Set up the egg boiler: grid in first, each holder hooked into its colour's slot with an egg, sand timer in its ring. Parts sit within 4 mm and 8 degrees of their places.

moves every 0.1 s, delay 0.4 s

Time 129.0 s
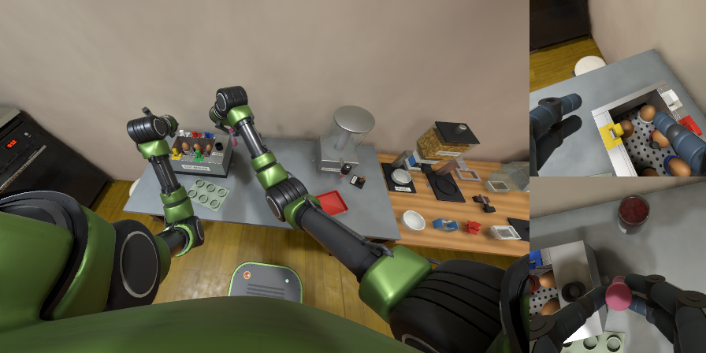C559 R462637391510594532598497478015t500483645i512515646m488515646e518617300 L395634382446574539559500581069t500544645i512457647m488457647e436649284

hold
hold
hold
hold
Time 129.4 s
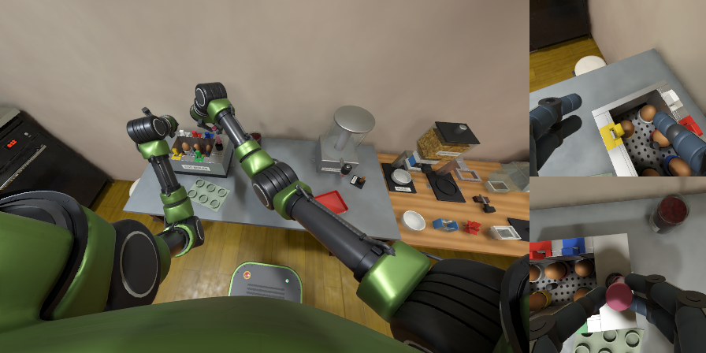C559 R446637393507594532599497488015t500483645i512515646m488515646e509603304 L395634382446574539559500581069t500544645i512457647m488457647e436649284

R502504498500499500500
R503509498
R503511498500499501500
R502509499
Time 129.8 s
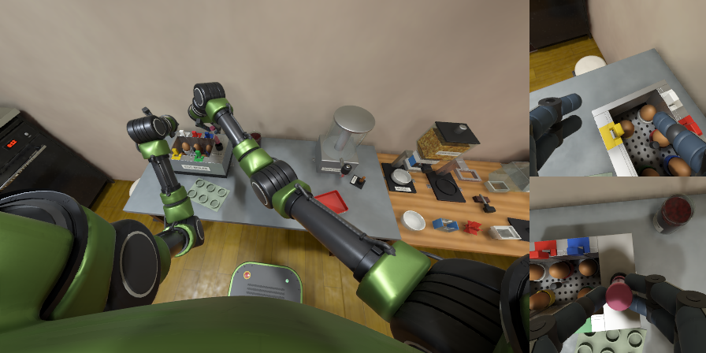C559 R445637394506594532599497489015t500483645i512515646m488515646e508602304 L395634382446574539559500581069t500544645i512457647m488457647e436649284

R502506499
R502505499
R501504498
R501503498
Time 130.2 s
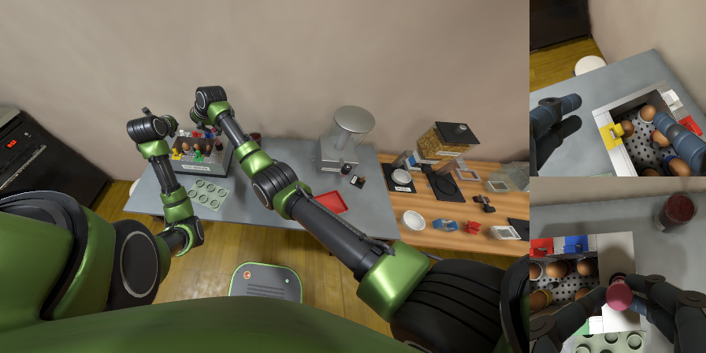C559 R445640393505594532599498490015t500483645i512515646m488515646e509603304 L395634382446574539559500581069t500544645i512457647m488457647e436649284

hold
hold
hold
R501499499
